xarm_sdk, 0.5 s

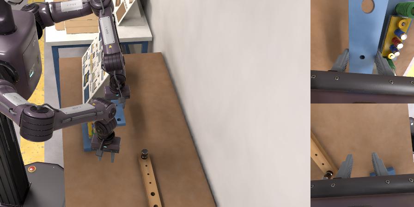R 467 -215 152, 0 0 -100, -100 0 0, 40. L 464 72 169, -3 10 -99, -96 -29 0, 54. Base. Camera 639 -1131 1401, 0 71 -70, 99 8 8
right.set_servo_cartesian([467.3, -215.0, 151.7, 180.0, -0.1, -90.0])
right.set_gripper_position(312)
left.set_servo_cartesian([463.9, 72.4, 168.8, -179.9, 5.8, -73.2])
left.set_gripper_position(417)
base.move(0.0, 0.0, 0.0)

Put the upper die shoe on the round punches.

right.set_servo_cartesian([466.5, -215.3, 152.1, 180.0, -0.2, -90.0])
left.set_servo_cartesian([414.5, 53.1, 176.8, -179.8, 6.4, -73.4])
left.set_gripper_position(339)
